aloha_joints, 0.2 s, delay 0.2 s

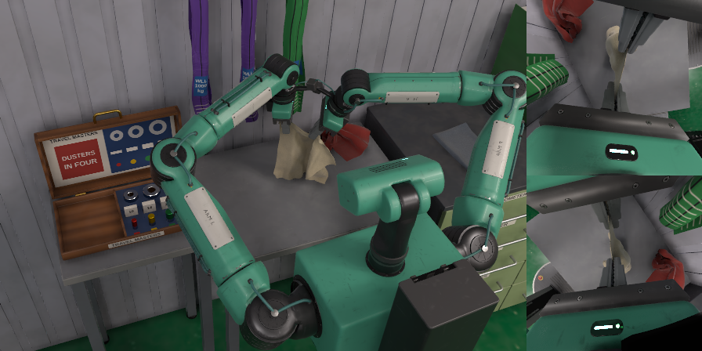R joints 131 40 -109 112 -70 63 8, 558 -99 211, 34 30 -89, 85 -51 14, 2. L joints 112 14 -89 81 110 -90 -54, 603 -38 214, 7 -17 -98, -84 52 -14, 3. Torso joints 460. Base. Camera -528 554 1282, 65 -30 -70, -40 -92 3
[1.959, 0.248, -1.545, 1.406, 1.923, -1.566, -0.941, 0.02, 2.285, 0.696, -1.898, 1.948, -1.228, 1.102, 0.145, 0.02, 0.460, 0.000, 0.000, 0.000]

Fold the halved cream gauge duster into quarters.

[1.905, 0.365, -1.578, 1.636, 1.913, -1.502, -0.850, 0.01, 2.244, 0.665, -1.936, 2.093, -1.306, 1.017, 0.320, 0.00, 0.461, 0.000, 0.000, 0.000]
